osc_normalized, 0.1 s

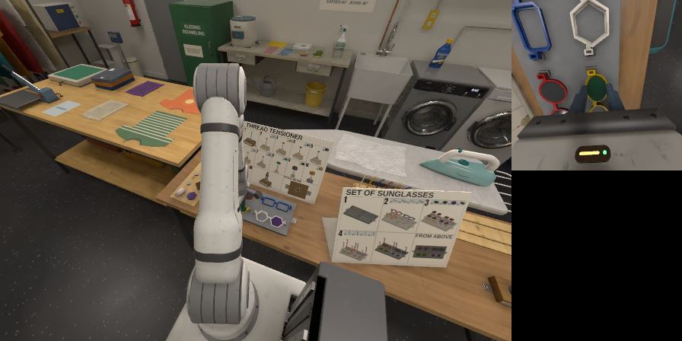R 193 -368 880, 0 0 -100, 3 100 0, 34. Base. Head -69 46. Camera -48 75 1634, 25 -65 -72, -93 -36 0

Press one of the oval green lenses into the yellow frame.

[-0.001, 0.001, 0.004, 0.000, 0.000, 0.000, 0.19, 0.000, 0.000, 0.000, 0.000, 0.000]
